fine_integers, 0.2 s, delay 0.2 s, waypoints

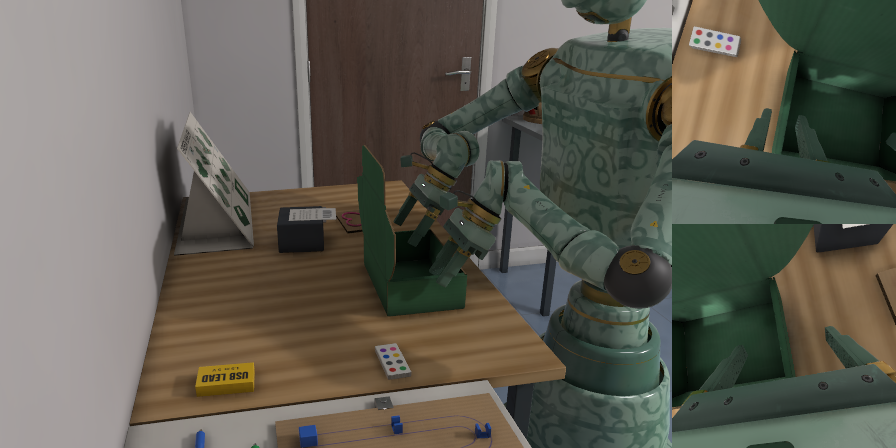R 460 -113 80, 53 -2 -85, -3 -100 1, 109. L 466 114 80, 54 -3 -84, -5 -100 0, 35. Base. Camera 844 1051 595, -17 -91 -38, -98 20 -3
46000,-11316,7968,30059,-412,8672,10934,46598,11362,8021,30032,-758,8722,3501,0,0,0

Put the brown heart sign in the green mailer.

45565,-16511,11224,30697,2456,4574,11000,46575,16191,11432,30939,-3758,4705,3501,-6,-16,3
